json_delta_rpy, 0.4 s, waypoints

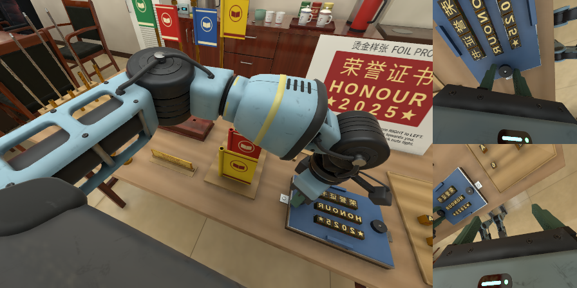R 367 -366 182, 1 0 -100, -32 -95 0, 110. L 451 -98 40, 0 0 -100, -84 55 0, 36. Base. Head 23 49. Camera 208 30 438, 61 26 -75, 39 -92 0

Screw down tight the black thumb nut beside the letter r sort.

{"right": {"position": {"x": -0.1, "y": 0.2, "z": -0.1}}, "left": {"rotation": {"roll": 0.0, "pitch": 0.0, "yaw": 0.1}, "grip": 0.15}}
